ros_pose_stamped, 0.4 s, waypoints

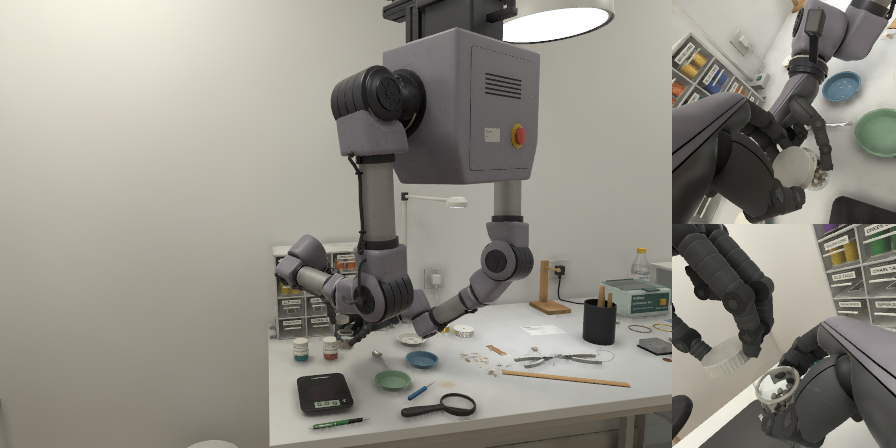R 356 26 863, -2 86 -51, 99 7 7, 38, tips 14 19 124, 23 71 125, 5 74 125, -12 42 56, -28 39 51. L 349 50 932, 0 0 -100, -24 97 0, 36, tips 14 -22 124, 23 -74 125, 5 -71 125, -12 -42 56, -28 -40 52. Base. Camera -511 743 1332, 77 -62 -13, -63 -78 -3
right_pose: {position: {x: 0.3559, y: 0.0256, z: 0.8632}, orientation: {x: -0.578, y: -0.647, z: -0.361, w: 0.340}}
right_gripper: {position: 0.0383}
right_thumb: {thumb_x: 0.0142, thumb_y: 0.0190, thumb_z: 0.1242}
right_index: {index_x: 0.0227, index_y: 0.0711, index_z: 0.1249}
right_middle: {middle_x: 0.0050, middle_y: 0.0735, middle_z: 0.1253}
right_ring: {ring_x: -0.0117, ring_y: 0.0424, ring_z: 0.0558}
right_little: {little_x: -0.0276, little_y: 0.0393, little_z: 0.0510}
left_pose: {position: {x: 0.3490, y: 0.0499, z: 0.9322}, orientation: {x: -0.120, y: 0.993, z: 0.000, w: 0.002}}
left_gripper: {position: 0.0360}
left_thumb: {thumb_x: 0.0143, thumb_y: -0.0216, thumb_z: 0.1242}
left_index: {index_x: 0.0229, index_y: -0.0742, index_z: 0.1250}
left_middle: {middle_x: 0.0050, middle_y: -0.0711, middle_z: 0.1246}
left_ring: {ring_x: -0.0117, ring_y: -0.0420, ring_z: 0.0563}
left_little: {little_x: -0.0276, little_y: -0.0395, little_z: 0.0515}
base: {forward: 0.0000, left: 0.0000, turn_left: 0.000}

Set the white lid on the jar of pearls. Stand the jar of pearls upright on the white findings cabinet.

right_pose: {position: {x: 0.3502, y: 0.0434, z: 0.8653}, orientation: {x: -0.542, y: -0.674, z: -0.346, w: 0.364}}
right_gripper: {position: 0.0234}
right_thumb: {thumb_x: 0.0185, thumb_y: 0.0543, thumb_z: 0.1130}
right_index: {index_x: 0.0217, index_y: 0.0537, index_z: 0.1200}
right_middle: {middle_x: 0.0050, middle_y: 0.0551, middle_z: 0.1188}
right_ring: {ring_x: -0.0116, ring_y: 0.0424, ring_z: 0.0557}
right_little: {little_x: -0.0273, little_y: 0.0394, little_z: 0.0510}
left_pose: {position: {x: 0.3493, y: 0.0455, z: 0.9301}, orientation: {x: -0.148, y: 0.989, z: 0.001, w: -0.001}}
left_gripper: {position: 0.0212}
left_thumb: {thumb_x: 0.0185, thumb_y: -0.0545, thumb_z: 0.1130}
left_index: {index_x: 0.0210, index_y: -0.0559, index_z: 0.1203}
left_middle: {middle_x: 0.0050, middle_y: -0.0550, middle_z: 0.1189}
left_ring: {ring_x: -0.0114, ring_y: -0.0412, ring_z: 0.0569}
left_little: {little_x: -0.0272, little_y: -0.0388, little_z: 0.0521}
base: {forward: 0.0001, left: 0.0001, turn_left: 0.000}
